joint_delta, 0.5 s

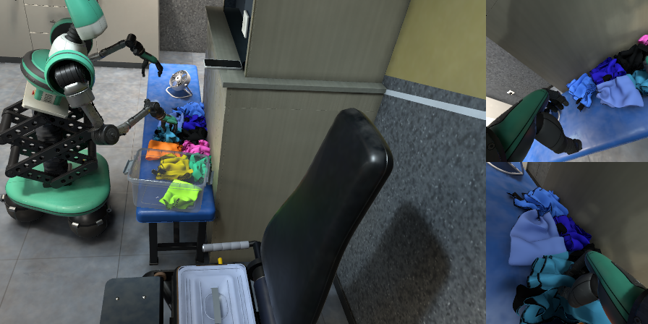R joints 42 13 -47 92 5 -62 32, 567 10 48, 1 1 -100, 95 31 1, 4, tips 16 31 124, 21 51 126, 4 49 126, -12 47 121, -27 49 109. L joints 20 42 9 131 39 -87 20, 514 304 255, 1 0 -100, -100 2 -1, 72, tips 15 -3 125, 21 -90 125, 4 -90 125, -12 -91 122, -28 -92 108. Torso joints 69. Base. Camera 247 -1902 1300, 31 75 -59, 95 -30 11

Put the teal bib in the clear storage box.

R548525545672558305491496t505544477i497475487m501487492r501495497l500501501 L499500499499499501500501t500500500i500499501m500500500r500500500l500500500 B500500500
